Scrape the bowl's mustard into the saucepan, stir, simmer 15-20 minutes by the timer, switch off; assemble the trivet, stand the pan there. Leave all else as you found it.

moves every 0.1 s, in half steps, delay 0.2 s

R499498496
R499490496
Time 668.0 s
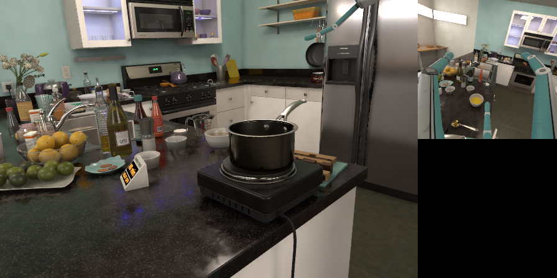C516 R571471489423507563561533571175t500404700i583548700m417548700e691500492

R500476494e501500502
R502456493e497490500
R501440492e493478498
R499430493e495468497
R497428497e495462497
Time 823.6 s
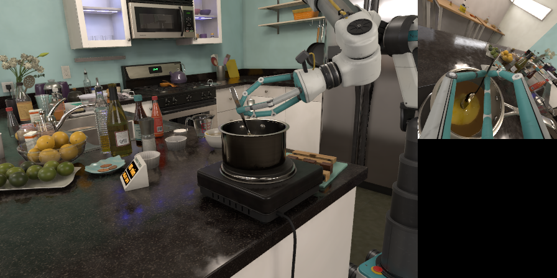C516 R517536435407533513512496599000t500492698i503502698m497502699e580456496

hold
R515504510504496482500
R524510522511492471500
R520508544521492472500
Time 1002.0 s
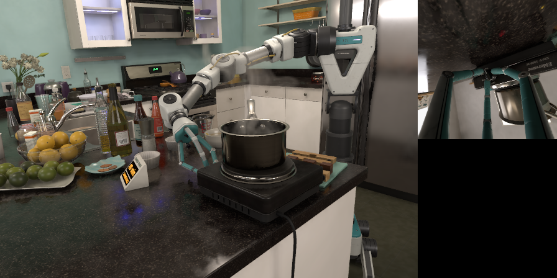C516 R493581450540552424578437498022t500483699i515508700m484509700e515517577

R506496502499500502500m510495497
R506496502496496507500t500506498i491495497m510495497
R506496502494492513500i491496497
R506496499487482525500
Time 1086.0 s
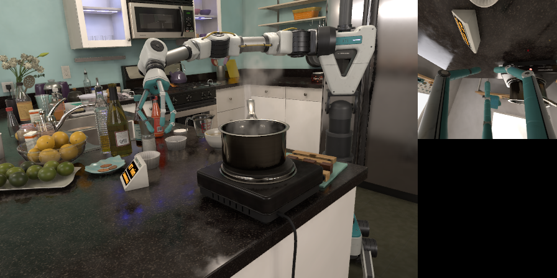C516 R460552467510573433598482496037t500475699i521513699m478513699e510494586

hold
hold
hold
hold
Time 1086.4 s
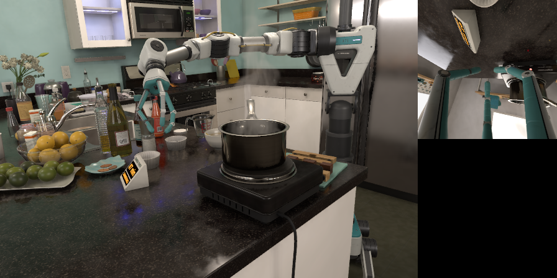C516 R460552467510573433598482496037t500475699i521513699m478513699e510494586

hold
hold
hold
hold
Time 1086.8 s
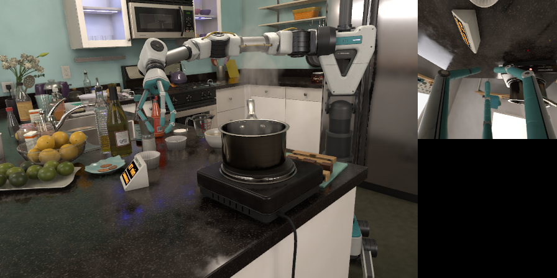C516 R460552467510573433598482496037t500475699i521513699m478513699e510494586

hold
hold
hold
hold
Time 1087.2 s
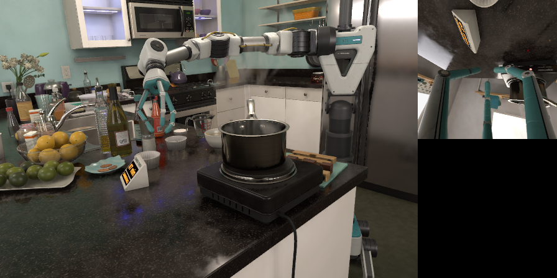C516 R460552467510573433598482496037t500475699i521513699m478513699e510494586

hold
hold
hold
hold
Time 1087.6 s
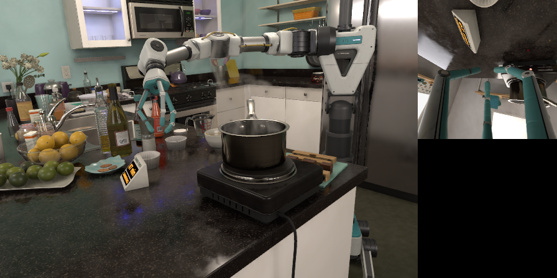C516 R460552467510573433598482496037t500475699i521513699m478513699e510494586

hold
hold
hold
hold
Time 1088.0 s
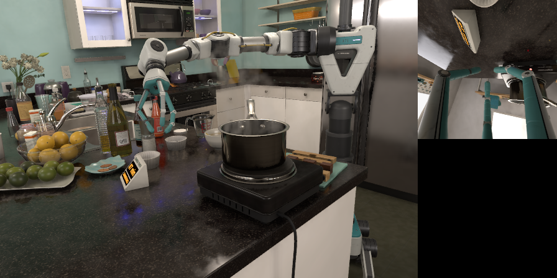C516 R460552467510573433598482496037t500475699i521513699m478513699e510494586

hold
hold
hold
hold
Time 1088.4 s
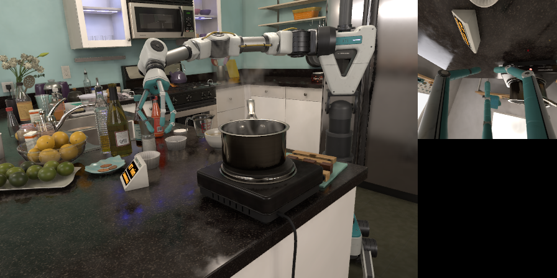C516 R460552467510573433598482496037t500475699i521513699m478513699e510494586

hold
hold
hold
hold
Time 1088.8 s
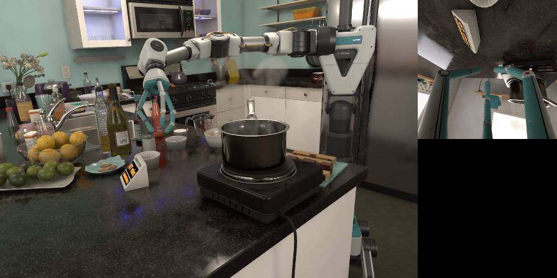C516 R460552467510573433598482496037t500475699i521513699m478513699e510494586

hold
hold
hold
hold
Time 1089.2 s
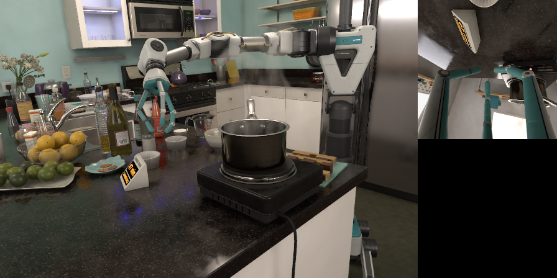C516 R460552467510573433598482496037t500475699i521513699m478513699e510494586

hold
hold
hold
hold
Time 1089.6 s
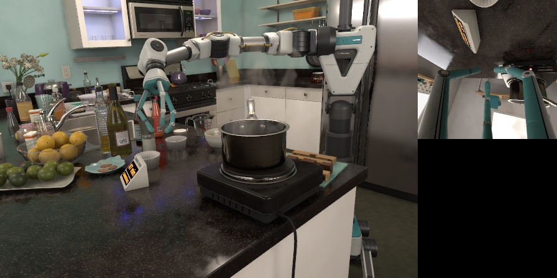C516 R460552467510573433598482496037t500475699i521513699m478513699e510494586

hold
hold
hold
hold
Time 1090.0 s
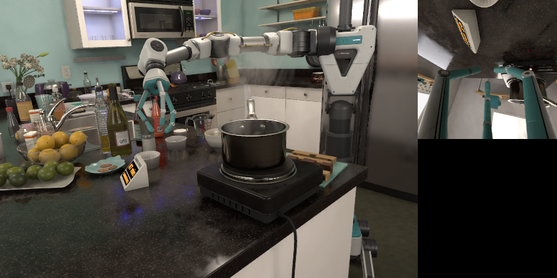C516 R460552467510573433598482496037t500475699i521513699m478513699e510494586

hold
hold
hold
hold
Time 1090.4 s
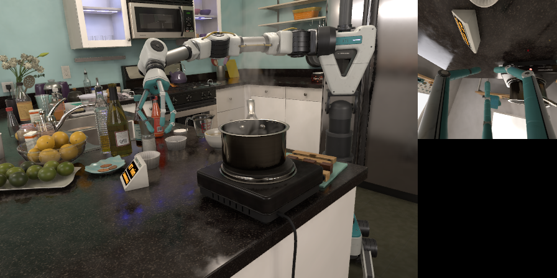C516 R460552467510573433598482496037t500475699i521513699m478513699e510494586

hold
hold
hold
hold
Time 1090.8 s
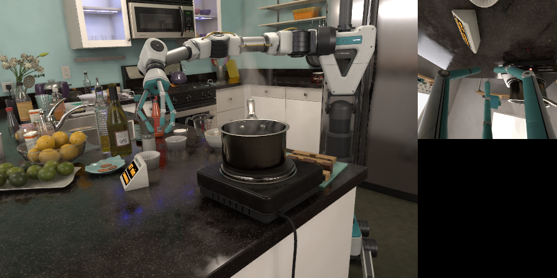C516 R460552467510573433598482496037t500475699i521513699m478513699e510494586

hold
hold
hold
hold
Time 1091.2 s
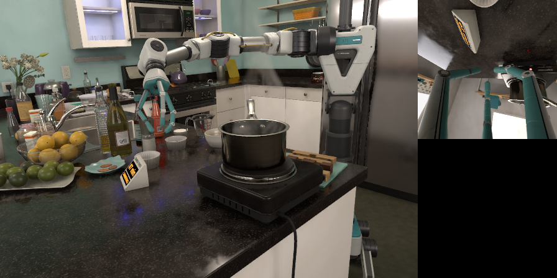C516 R460552467510573433598482496037t500475699i521513699m478513699e510494586

hold
hold
hold
hold
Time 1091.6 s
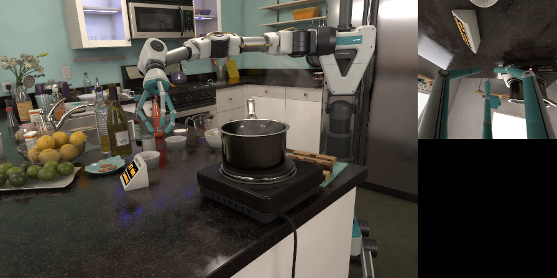C516 R460552467510573433598482496037t500475699i521513699m478513699e510494586

hold
hold
hold
hold
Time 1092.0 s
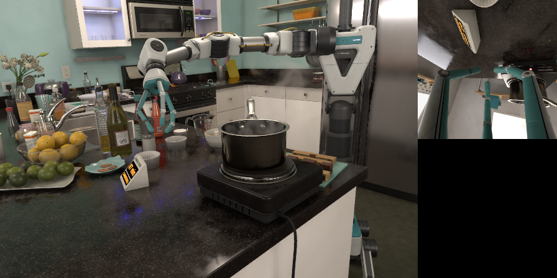C516 R460552467510573433598482496037t500475699i521513699m478513699e510494586

hold
hold
hold
hold
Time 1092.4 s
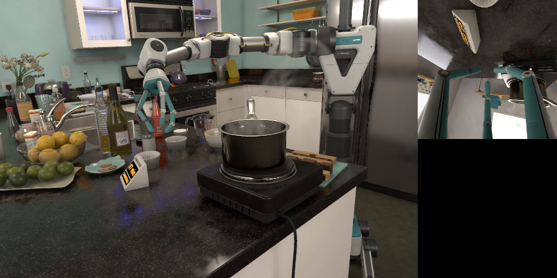C516 R460552467510573433598482496037t500475699i521513699m478513699e510494586

hold
hold
hold
hold
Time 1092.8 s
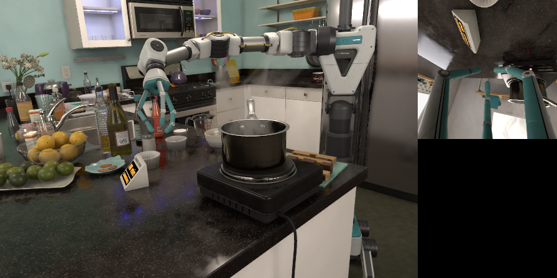C516 R460552467510573433598482496037t500475699i521513699m478513699e510494586

hold
hold
hold
hold
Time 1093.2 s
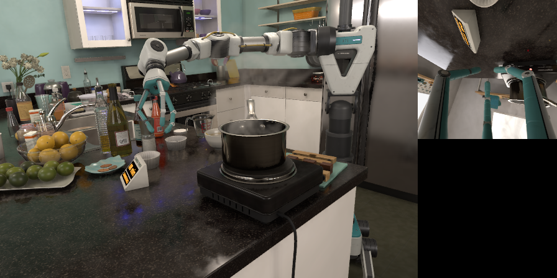C516 R460552467510573433598482496037t500475699i521513699m478513699e510494586

hold
hold
hold
hold
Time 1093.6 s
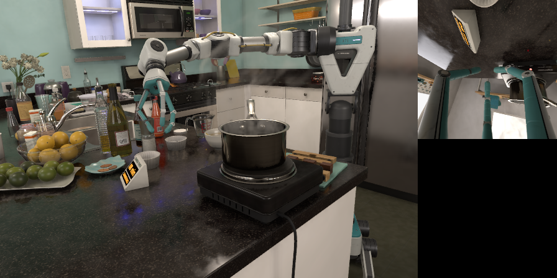C516 R460552467510573433598482496037t500475699i521513699m478513699e510494586

hold
hold
hold
hold
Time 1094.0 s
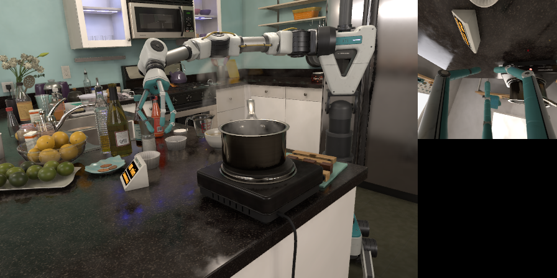C516 R460552467510573433598482496037t500475699i521513699m478513699e510494586

hold
hold
hold
hold
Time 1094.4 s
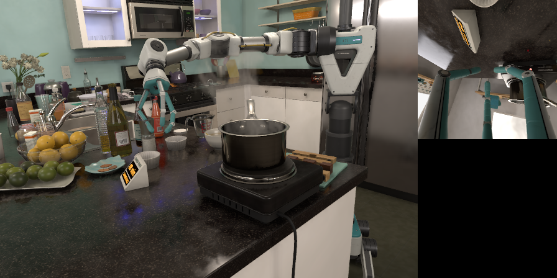C516 R460552467510573433598482496037t500475699i521513699m478513699e510494586

hold
hold
hold
hold
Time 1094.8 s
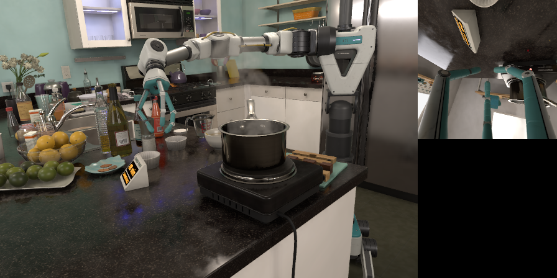C516 R460552467510573433598482496037t500475699i521513699m478513699e510494586

hold
hold
hold
hold
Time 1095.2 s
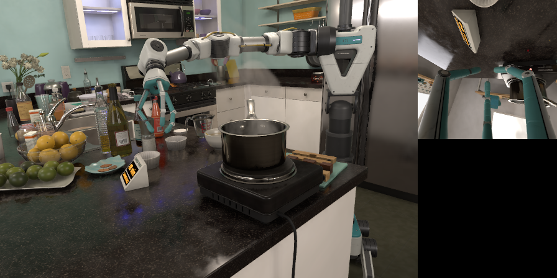C516 R460552467510573433598482496037t500475699i521513699m478513699e510494586

hold
hold
hold
hold
